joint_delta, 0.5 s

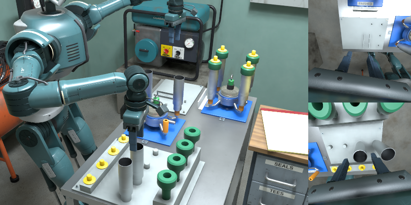R joints 97 69 -91 96 -87 95 -149, 456 -389 170, 0 1 -100, -6 -100 -1, 62. L joints 112 50 -95 92 105 -101 19, 479 271 272, 1 -1 -100, -40 -92 1, 42. Torso joints 448. Base. Camera 650 -1209 783, -15 86 -49, 98 18 2

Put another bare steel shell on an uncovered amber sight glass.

R482502494503489478500500 L500499500500500500500500 B500500500
